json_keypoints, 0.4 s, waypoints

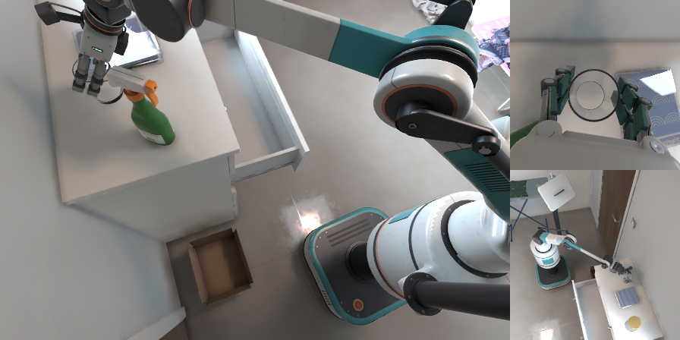R 708 722 1022, 18 54 -82, 95 -32 0, 75. Camera 183 567 1525, 31 -18 -93, -39 -92 5
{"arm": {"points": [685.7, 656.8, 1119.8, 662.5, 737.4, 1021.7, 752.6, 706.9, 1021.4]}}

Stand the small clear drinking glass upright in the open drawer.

{"arm": {"points": [678.3, 603.5, 1172.0, 663.2, 683.7, 1074.2, 743.0, 652.8, 1073.9]}}
